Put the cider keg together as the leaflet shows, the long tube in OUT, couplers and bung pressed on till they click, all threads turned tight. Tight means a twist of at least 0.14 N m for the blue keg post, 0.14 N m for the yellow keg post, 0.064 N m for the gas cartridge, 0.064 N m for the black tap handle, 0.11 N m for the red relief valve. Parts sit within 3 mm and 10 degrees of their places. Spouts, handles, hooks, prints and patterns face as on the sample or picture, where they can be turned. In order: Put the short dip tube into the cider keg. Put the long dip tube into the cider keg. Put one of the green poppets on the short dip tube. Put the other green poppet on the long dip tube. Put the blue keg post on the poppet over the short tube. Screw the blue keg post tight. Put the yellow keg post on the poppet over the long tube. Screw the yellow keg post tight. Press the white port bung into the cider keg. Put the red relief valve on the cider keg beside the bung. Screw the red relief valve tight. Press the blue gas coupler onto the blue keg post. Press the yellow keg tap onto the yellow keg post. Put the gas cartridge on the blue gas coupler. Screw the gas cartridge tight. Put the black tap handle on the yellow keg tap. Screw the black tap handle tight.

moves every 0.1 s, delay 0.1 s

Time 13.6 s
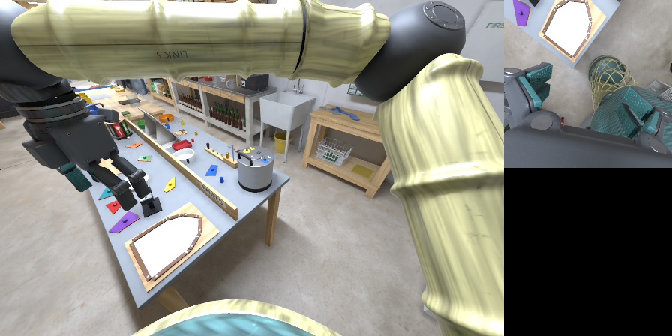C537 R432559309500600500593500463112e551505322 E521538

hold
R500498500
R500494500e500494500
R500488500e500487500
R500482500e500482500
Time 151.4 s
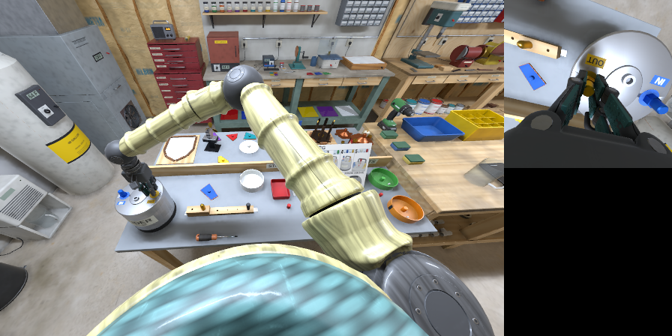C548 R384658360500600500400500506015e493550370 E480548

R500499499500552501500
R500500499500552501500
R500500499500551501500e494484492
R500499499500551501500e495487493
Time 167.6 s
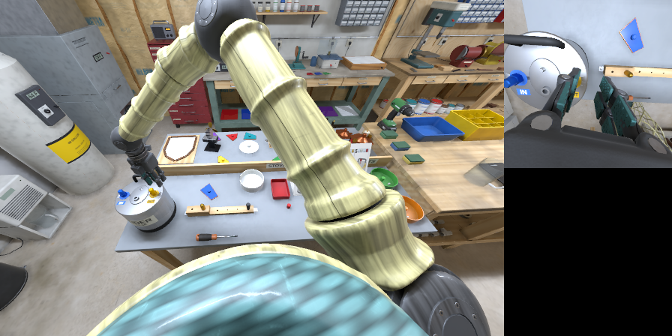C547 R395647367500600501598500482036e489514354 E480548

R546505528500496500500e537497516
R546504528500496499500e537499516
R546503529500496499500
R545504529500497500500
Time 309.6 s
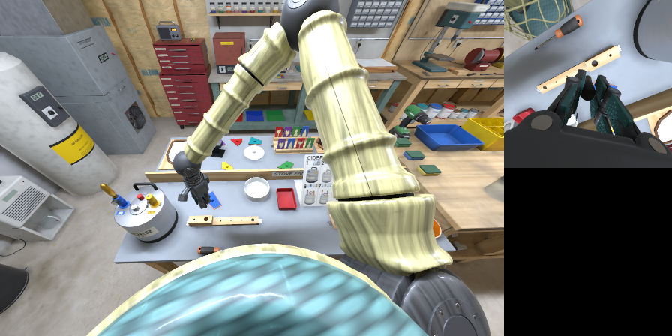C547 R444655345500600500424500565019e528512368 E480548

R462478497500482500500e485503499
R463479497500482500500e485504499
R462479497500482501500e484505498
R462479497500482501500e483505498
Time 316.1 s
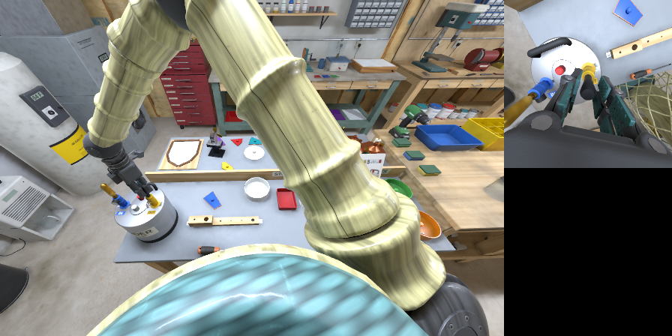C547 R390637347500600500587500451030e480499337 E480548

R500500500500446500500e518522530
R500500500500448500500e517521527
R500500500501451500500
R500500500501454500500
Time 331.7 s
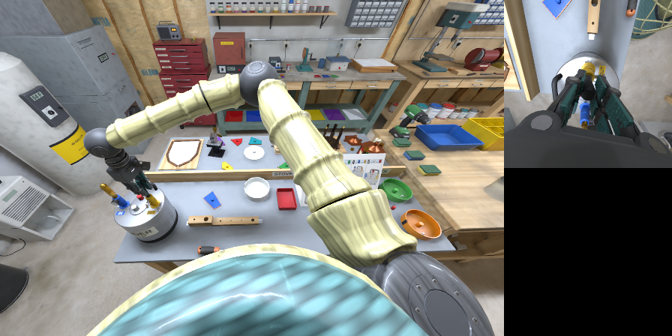C547 R390637347500600500467500406020e503548375 E480548

R500501500500551500500
R500501500500551500500e497488496
R500501500500551500500
R500501500500551500500e498489496
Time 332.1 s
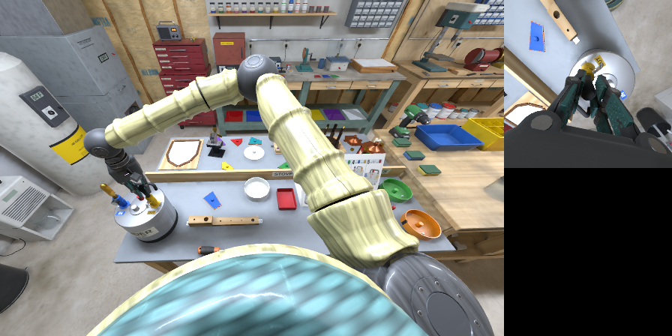C547 R390637347500600500415500448020e502544374 E480548

R500501500500551500500
R500501500500551501500e498486495
R500501500500551501500
R500501500500551500500e496486494
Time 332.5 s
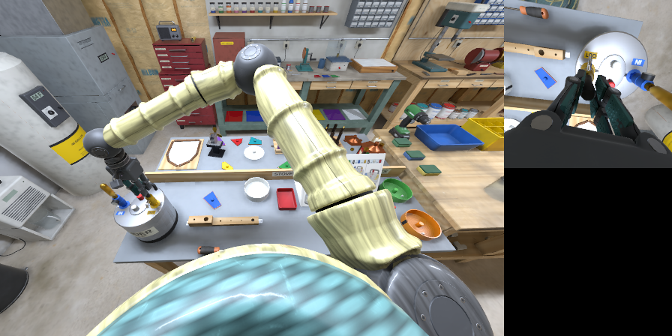C547 R390637347500600500403500523020e501539371 E480548

R500501500499550500500
R500501500500551501500e496484492
R500501500500551500500
R500500500500551500500e493483490
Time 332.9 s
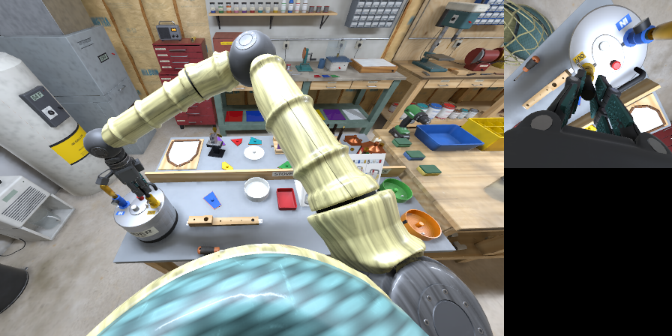C547 R390637347500600500456500590020e498529367 E480548

R500501499500551500500
R500501499500551500500e493481488
R500501499500551500500
R500501500499550500500e492481486
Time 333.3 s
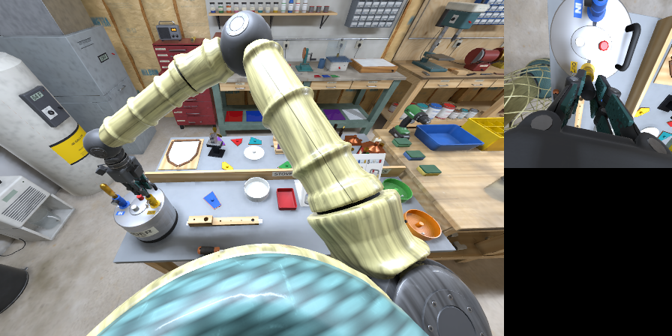C547 R390637347500600500523500597020e496523363 E480548

R500501500500551500500e491482486
R500500499500551500500
R500501499500551500500e488478480
R500501499500549500500
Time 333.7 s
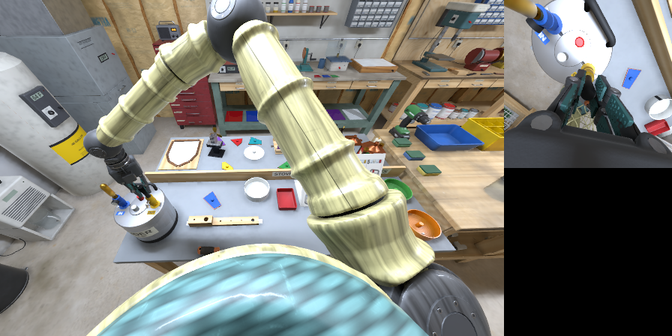C547 R390637347500600500585500553020e491515356 E480548

R500500499500543500500e489482481
R500500499500536500500
R500500500500528500500
R500500500500519500500e495493491
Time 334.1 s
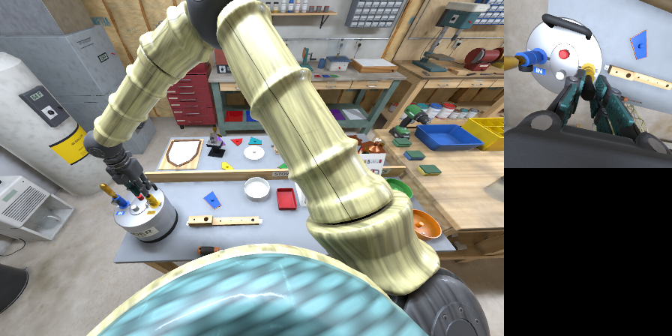C548 R390638347500600500600500496020e487507348 E480548

R500500499500511500500
hold
hold
R500499500500500500515
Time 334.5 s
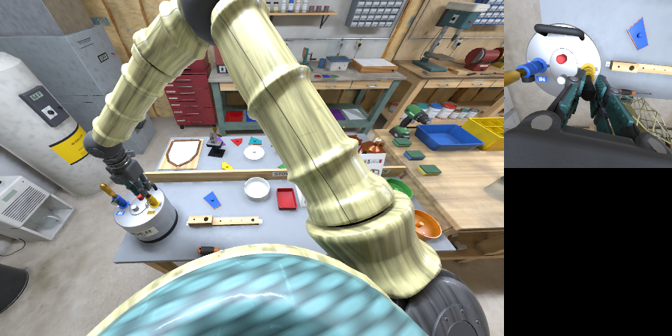C548 R390637347500600500598500482019e485505345 E480548

hold
hold
R500500500
hold
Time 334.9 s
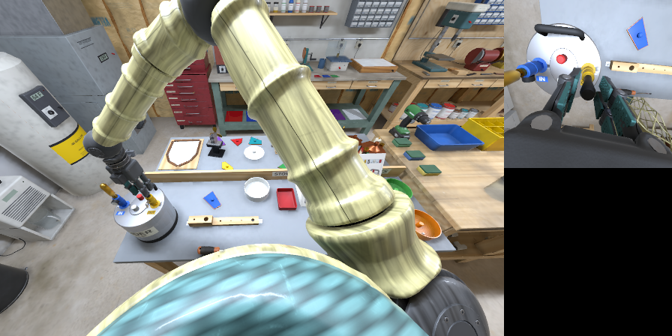C547 R390637347500600500598500482035e485505345 E480548

hold
R500489499500500500525
R501477499
R502467500e514484497
R505462499e518482498
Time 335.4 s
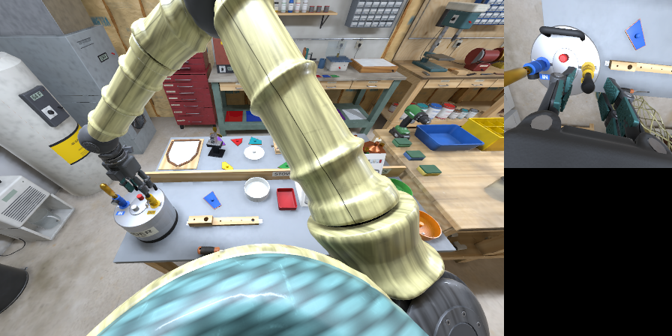C547 R391631347500600500598500483060e487502344 E480548

R515465500e524479498
R525472501e529479499
R530481500e529482500
R529488500e527485501
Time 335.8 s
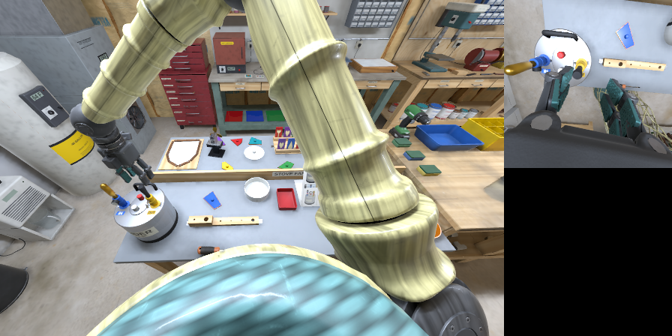C547 R398617347500600500598500482060e497493343 E480548

R524493500e521490501
R516496501e515493500
R508498500e507497500
Re502499500
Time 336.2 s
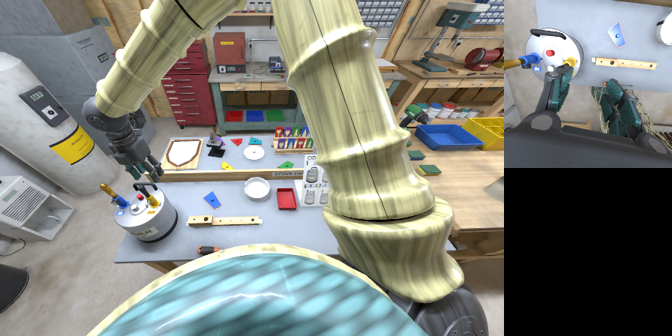C547 R408614347500600500598500482060e507488343 E480548

hold
hold
R500500500
hold
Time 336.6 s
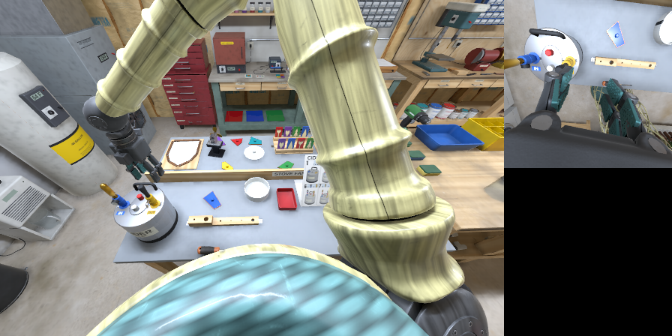C547 R408614347500600500598500482060e507488343 E480548

hold
hold
hold
hold
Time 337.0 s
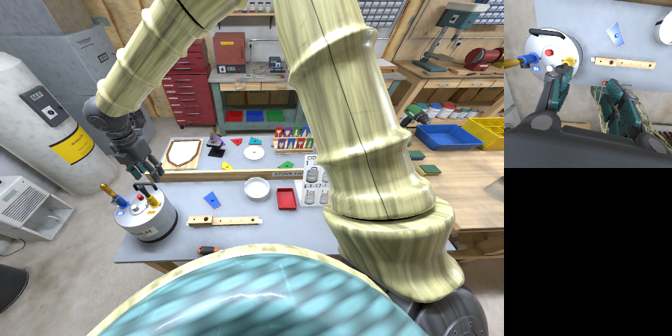C547 R408614347500600500598500482060e507488343 E480548

hold
hold
hold
hold
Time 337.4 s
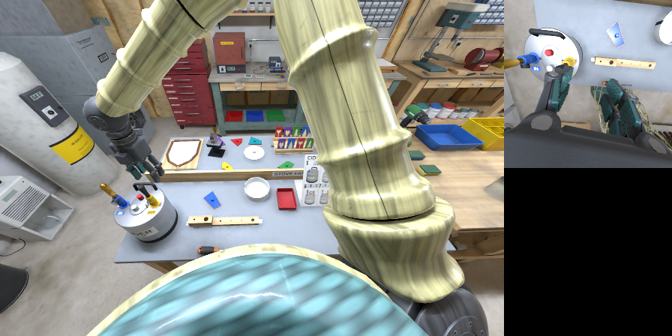C547 R408614347500600500598500482060e507488343 E480548

done
